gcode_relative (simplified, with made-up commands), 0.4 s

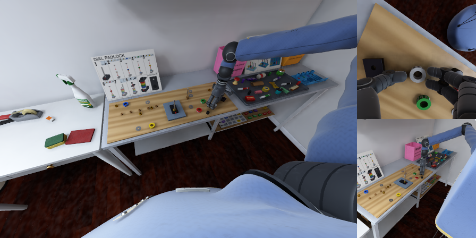R 666 -402 20, -1 1 -100, -57 82 1, 41, tips 0 -32 159, 15 31 160, -15 31 160. Base. Camera 129 -23 638, 60 -13 -79, -21 -98 0

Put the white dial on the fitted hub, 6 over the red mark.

G91 G1 X-0.3 Y0.5 Z-7.4 A0.0 B0.0 C0.0 S41.0
